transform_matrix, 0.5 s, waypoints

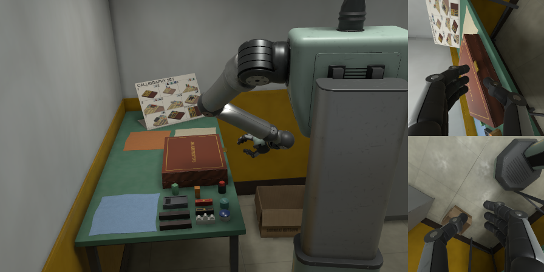R 470 -248 178, 0 0 -100, -77 64 0, 30, tips 0 -25 145, 23 23 147, 0 23 146, -23 23 146. L 525 269 134, 57 71 -42, -29 -30 -91, 26, tips 0 23 145, 23 -21 147, 0 -21 147, -23 -22 147. Base. Camera -906 260 858, 90 12 -42, 12 -99 -4
right matrix: -0.644 -0.765 -0.002 0.470 -0.765 0.644 0.004 -0.248 -0.002 0.004 -1.000 0.178; gripper: 0.030; thumb: 0.000 -0.025 0.145; index: 0.023 0.023 0.147; middle: 0.000 0.023 0.146; ring: -0.023 0.023 0.146
left matrix: 0.767 -0.294 0.570 0.525 -0.640 -0.299 0.707 0.269 -0.037 -0.908 -0.418 0.134; gripper: 0.026; thumb: 0.000 0.023 0.145; index: 0.023 -0.021 0.147; middle: 0.000 -0.021 0.147; ring: -0.023 -0.022 0.147
base: 0.000 0.000 0.000

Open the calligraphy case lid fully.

right matrix: -0.644 -0.765 -0.002 0.470 -0.765 0.644 0.003 -0.247 -0.001 0.004 -1.000 0.178; index: 0.023 0.023 0.146; middle: 0.000 0.023 0.147; ring: -0.023 0.022 0.146
left matrix: 0.726 -0.283 0.627 0.558 -0.683 -0.196 0.703 0.328 -0.076 -0.939 -0.336 0.095; thumb: 0.000 0.024 0.145; middle: 0.000 -0.020 0.147; ring: -0.023 -0.021 0.147
base: 0.000 0.000 -0.001
